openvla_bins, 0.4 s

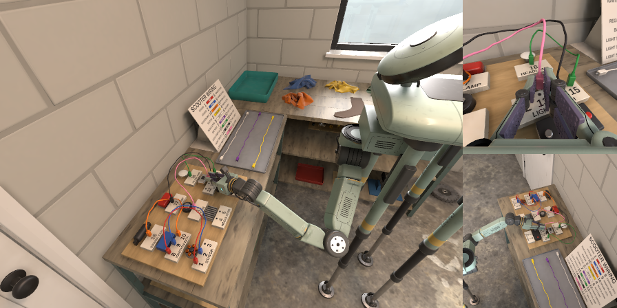R -96 110 1010, -69 -12 71, 66 -50 56, 12. Base. Camera 812, -5 -76 -64

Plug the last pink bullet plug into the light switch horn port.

129 139 137 128 128 129 15 128 128 128
